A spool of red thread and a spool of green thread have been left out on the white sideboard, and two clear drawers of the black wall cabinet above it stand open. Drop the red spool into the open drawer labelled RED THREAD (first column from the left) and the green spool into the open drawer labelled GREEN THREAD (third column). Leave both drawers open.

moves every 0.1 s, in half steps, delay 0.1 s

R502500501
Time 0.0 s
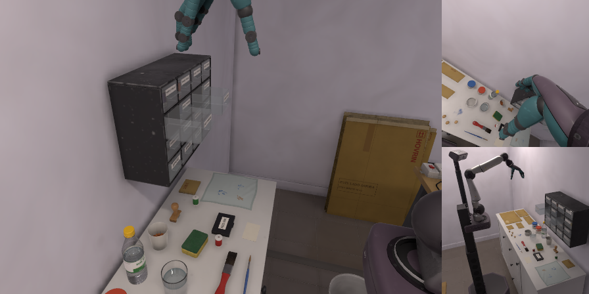C529 R499517363500600500404500526096t515488623i521606624m504606625r487607622l472604602e606495332

hold
Ri501500500r500489501l500498501
Ri502500500m501500500r500458494l502476507
R504498501m502500500r502437467l506446496
Rm502500500r503452448l507440467
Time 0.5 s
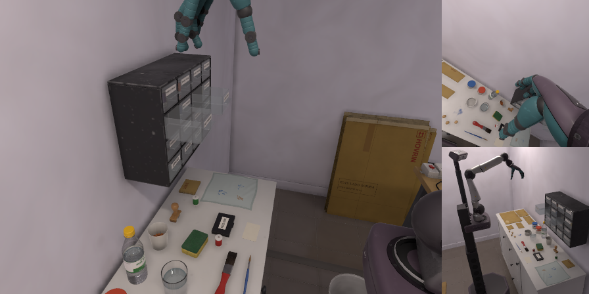C529 R499517363500600500404500526096t515488623i523605624m505606625r488560612l475574609e605495332

Ri501500500l505464455
Rl501491467
Rl500501486
Rt500501500i500499500m500499500r500500495l500501495
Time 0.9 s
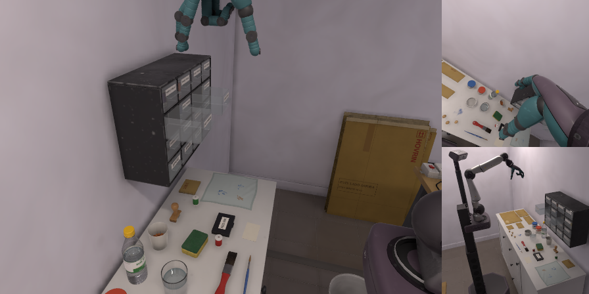C529 R499517363500600500404500526096t515488623i524605624m506606625r490540570l479538563e606495332

R502512507t500512501i500485501m500488500l500501497
R502534517500502500500i500485501
R504560528500504500500t500514501i500488500m500488500
R507582538500504500500t500512500i500489500m500488500
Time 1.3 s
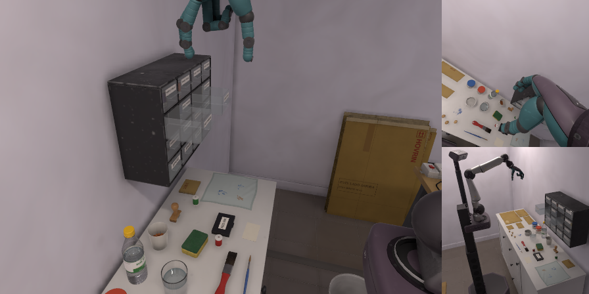C529 R499522365500600500404500527076t515501624i524590625m506594625r490540566l478539560e606495332

R507600545500506500500t500513500i500488500m500488500
R507612550500508500500t500513500i500488500m500488500
R506618552500510500500t500510500i500495500m500489500
R505620554500510500500t500503500i500496500m500495500
